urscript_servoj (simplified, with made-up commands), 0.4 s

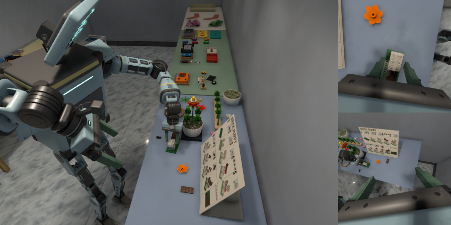R joints -17 142 34 88 -31 55 -25, 529 -245 1321, 40 41 -82, 71 -70 0, 110. L joints 71 51 -84 99 -104 64 -30, 440 233 852, 6 -24 -97, -98 -20 -1, 52. Torso joints 508. Base. Camera 855 -510 1753, -39 67 -63, 88 47 -3
right: servoj([-0.2917, 2.4790, 0.6012, 1.5446, -0.5428, 0.9597, -0.4277])
right: rq_move(0)
left: servoj([1.2306, 0.8882, -1.4736, 1.7355, -1.8226, 1.1096, -0.5316])
left: rq_move(135)
set_torso([0.508])
set_base([0.000, 0.000, 0.0000])

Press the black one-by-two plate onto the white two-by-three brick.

left: servoj([1.2495, 0.9040, -1.4629, 1.7681, -1.8100, 1.1365, -0.5186])
set_base([0.000, 0.000, 0.0002])
